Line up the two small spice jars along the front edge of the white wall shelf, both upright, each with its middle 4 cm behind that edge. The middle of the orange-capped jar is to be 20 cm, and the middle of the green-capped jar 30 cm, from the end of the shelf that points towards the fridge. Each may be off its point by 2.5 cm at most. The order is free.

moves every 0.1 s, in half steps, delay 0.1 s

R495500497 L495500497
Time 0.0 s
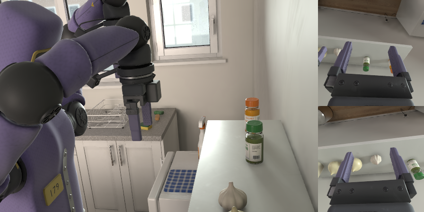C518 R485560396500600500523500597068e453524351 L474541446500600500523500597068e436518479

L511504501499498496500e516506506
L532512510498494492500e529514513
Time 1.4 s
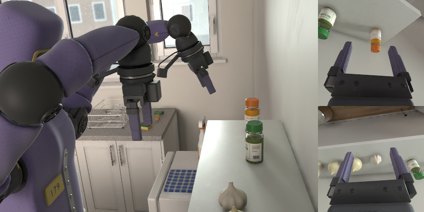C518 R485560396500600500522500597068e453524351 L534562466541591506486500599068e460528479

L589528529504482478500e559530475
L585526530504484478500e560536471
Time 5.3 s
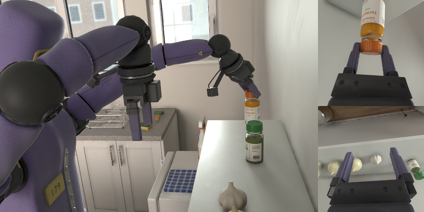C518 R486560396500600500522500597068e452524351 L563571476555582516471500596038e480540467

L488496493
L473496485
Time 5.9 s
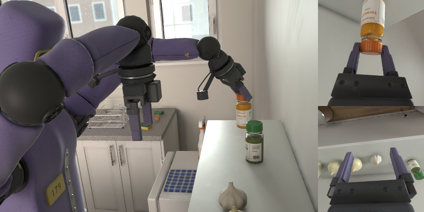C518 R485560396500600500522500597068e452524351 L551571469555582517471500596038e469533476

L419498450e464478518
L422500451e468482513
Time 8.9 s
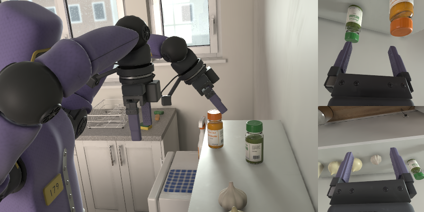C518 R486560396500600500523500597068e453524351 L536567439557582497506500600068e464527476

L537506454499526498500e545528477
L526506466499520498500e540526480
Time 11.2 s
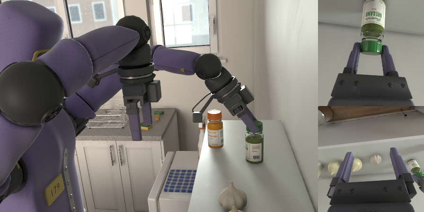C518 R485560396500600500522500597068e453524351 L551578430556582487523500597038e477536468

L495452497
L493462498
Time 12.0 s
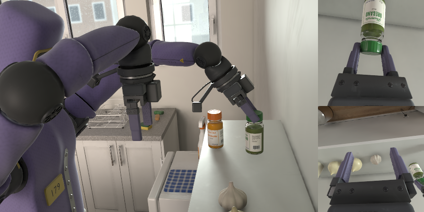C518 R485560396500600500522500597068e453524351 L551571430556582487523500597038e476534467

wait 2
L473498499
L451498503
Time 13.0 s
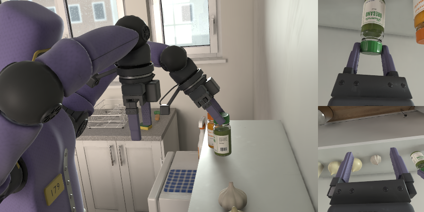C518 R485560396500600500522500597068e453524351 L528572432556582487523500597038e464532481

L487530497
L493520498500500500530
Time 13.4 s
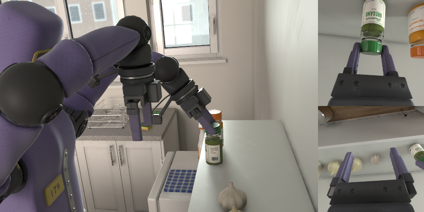C518 R486560396500600500523500597068e453524351 L526578432556582487523500597046e464533482

hold
hold
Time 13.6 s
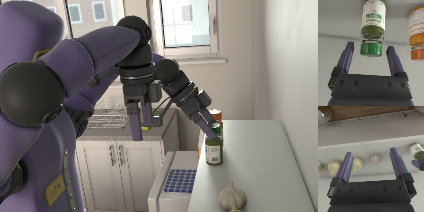C518 R485560396500600500522500597068e453524351 L526579432556582487523500597068e464534482

hold
hold
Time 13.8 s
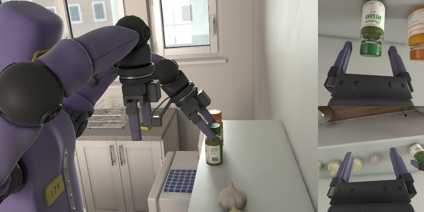C518 R485560396500600500522500597068e453524351 L526579432556582487523500597068e464534482

hold
hold
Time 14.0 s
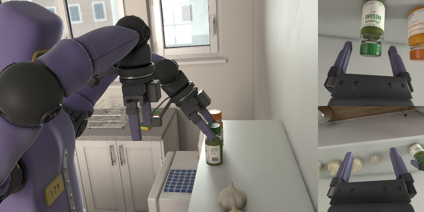C518 R485560396500600500522500597068e453524351 L526579432556582487523500597068e464534482

L495498497
hold
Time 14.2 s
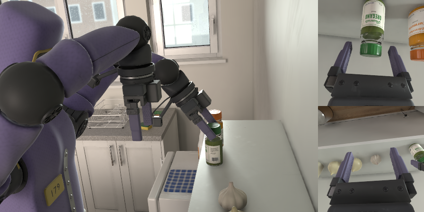C518 R485560396500600500522500597068e453524351 L526579432556582487523500597068e464534482

hold
L480478502
L464454506
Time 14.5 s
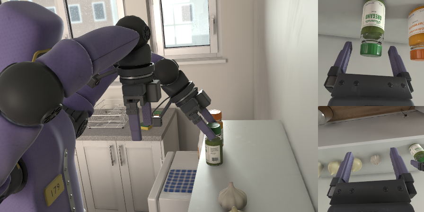C518 R486560396500600500522500597068e453524351 L525577432556582487523500597068e463533482

L450436508
L443428510
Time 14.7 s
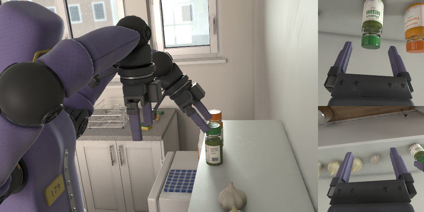C518 R485560396500600500522500597068e453524351 L520570433556582487523500597068e459532485

L450436508
L464454506
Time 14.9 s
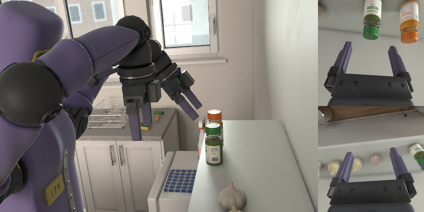C518 R485560396500600500522500597068e453524351 L514563434556582487523500597068e455531486

L482474501
L493492498
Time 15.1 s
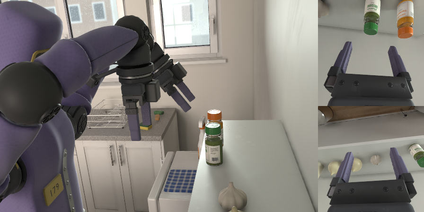C518 R485560396500600500522500597068e453524351 L512560435556582487523500597068e454531486

hold
hold
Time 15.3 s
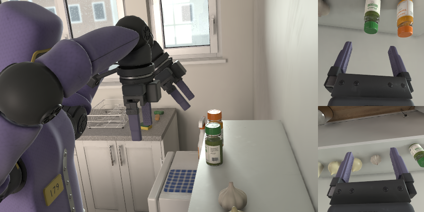C518 R486560396500600500523500597068e453525351 L513560435556582487523500597068e454530486

hold
hold
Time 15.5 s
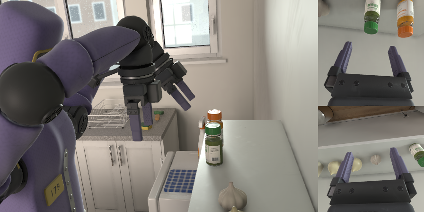C518 R486560396500600500522500597068e453524351 L513560435556582487523500597068e454531486

hold
hold
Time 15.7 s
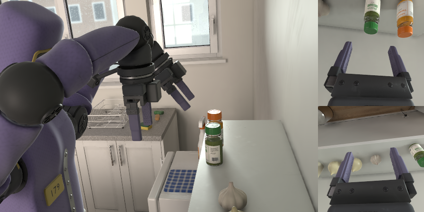C518 R485560396500600500522500597068e453524351 L512560435556582487523500597068e454531487

hold
hold
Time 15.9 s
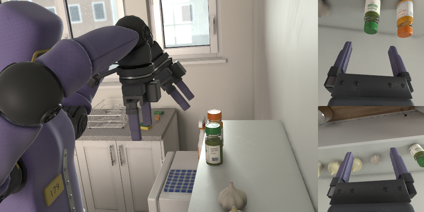C518 R485560396500600500522500597068e453524351 L512560435556582487523500597068e454530486

hold
hold
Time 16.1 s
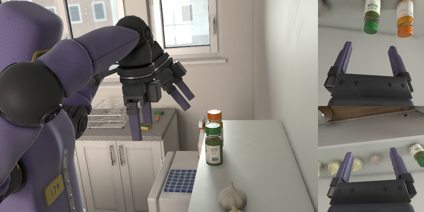C518 R485560396500600500523500597068e453524351 L513560435556582487523500597068e454530486

hold
hold
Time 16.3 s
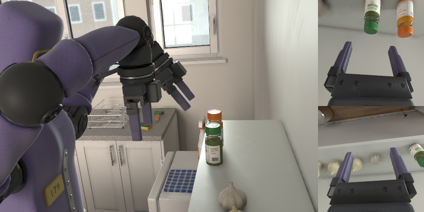C518 R485560396500600500522500597068e453524351 L512560435556582487523500597068e454530486

hold
hold
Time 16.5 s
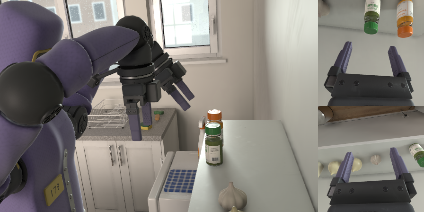C518 R485560396500600500522500597068e453524351 L512560435556582487523500597068e454530486

done
